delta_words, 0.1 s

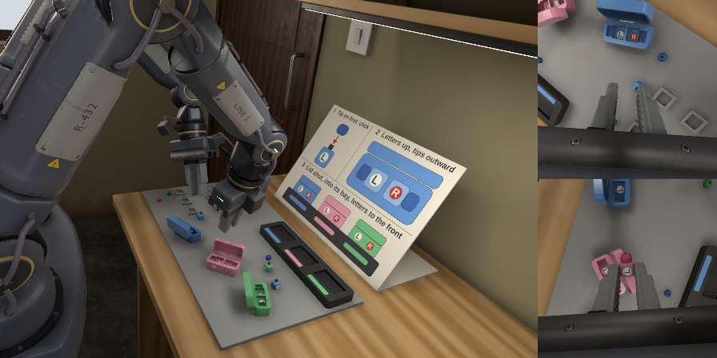R -22 427 677, -17 94 29, 60 -14 79, 15. L -106 446 829, 21 90 -39, -77 40 49, 20. Base. Camera 531, 6 43 90, 99 -13 0

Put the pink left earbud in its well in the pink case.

R down 15 near 20 tipnear 12 ccw 15 tipright 11 close 6 L left 50 down 23 away 57 tipaway 15 cw 15 tipleft 3 B500500500
